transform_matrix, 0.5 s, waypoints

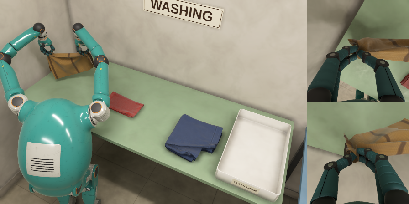R 662 6 258, 30 4 -95, -14 99 0, 0, tips 0 -11 145, 12 5 146, -12 8 146. L 631 252 255, 30 4 -95, 13 -99 0, 0, tips 0 7 146, 12 -8 147, -12 -8 146. Base. Camera -1011 -591 1297, 75 4 -66, 8 -100 3
right matrix: -0.943 -0.140 0.303 0.662 -0.133 0.990 0.044 0.006 -0.306 0.001 -0.952 0.258; gripper: 0.000; thumb: 0.000 -0.011 0.145; index: 0.012 0.005 0.146; middle: -0.012 0.008 0.146
left matrix: 0.944 0.134 0.303 0.631 0.128 -0.991 0.038 0.252 0.305 0.003 -0.952 0.255; gripper: 0.000; thumb: 0.000 0.007 0.146; index: 0.012 -0.008 0.147; middle: -0.012 -0.008 0.146
base: 0.000 0.000 0.000

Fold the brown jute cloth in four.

right matrix: -0.943 -0.140 0.303 0.662 -0.133 0.990 0.044 0.005 -0.306 0.001 -0.952 0.258; thumb: 0.000 0.006 0.136; index: 0.012 -0.009 0.139; middle: -0.012 -0.006 0.140
left thumb: 0.000 -0.013 0.135; index: 0.012 0.007 0.140; middle: -0.012 0.006 0.140
